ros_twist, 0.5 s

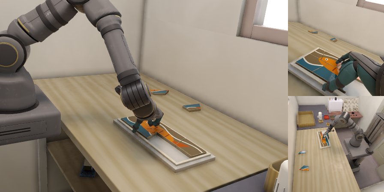R 415 -186 33, 4 48 -88, 100 4 6, 47, tips 13 -1 104, 13 80 105, 6 37 61. Base. Camera -73 -901 431, 52 79 -33, 85 -52 8

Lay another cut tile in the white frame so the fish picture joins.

twist: {linear: {x: 0.023, y: 0.028, z: 0.060}, angular: {x: -0.07, y: 0.00, z: 0.09}}
gripper: {position: 0.047}
thumb: {thumb_x: 0.000, thumb_y: 0.000, thumb_z: 0.000}
index: {index_x: 0.000, index_y: 0.000, index_z: 0.000}
middle: {middle_x: 0.000, middle_y: 0.000, middle_z: 0.000}
cmd_vel: {linear: {x: 0.000, y: 0.000}, angular: {z: 0.000}}
